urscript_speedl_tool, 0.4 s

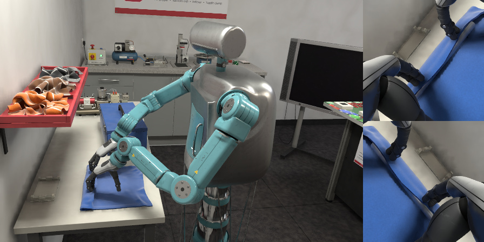R -283 727 1197, 3 100 1, -92 3 -40, 91, tips 15 -5 124, 21 99 125, 4 101 125. L -255 727 1056, 3 100 0, 100 -3 -4, 90, tips 15 6 125, 21 -99 125, 4 -100 126. Base. Camera 768, 2 37 93, 100 -6 0

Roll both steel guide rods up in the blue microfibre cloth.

speedl(in_tool([0.000, 0.004, -0.027, 0.00, 0.00, 0.00]), a=5) # right
rq_move(15) # right
set_thumb([0.000, 0.000, 0.000]) # right
set_index([0.000, 0.000, 0.000]) # right
set_middle([0.000, -0.003, 0.000]) # right
speedl(in_tool([-0.002, -0.001, -0.026, 0.00, 0.00, 0.00]), a=5) # left
rq_move(15) # left
set_thumb([0.000, 0.000, 0.000]) # left
set_index([0.003, 0.000, 0.003]) # left
set_middle([0.003, 0.001, -0.003]) # left
set_base([0.000, 0.000, 0.000])
